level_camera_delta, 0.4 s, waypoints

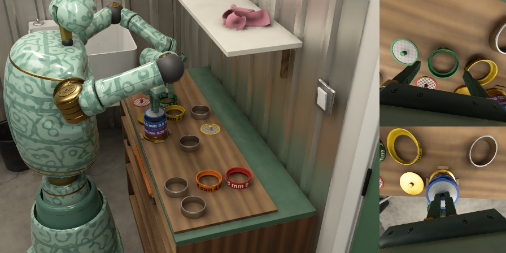R -139 941 1572, 1 100 -1, 53 -1 -85, 12. L -103 997 1830, -1 100 0, 30 0 -95, 104. Base. Camera 1076, 0 55 84, 100 0 0

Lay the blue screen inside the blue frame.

R499528500500500500488 L500500500500500500500 B500500500
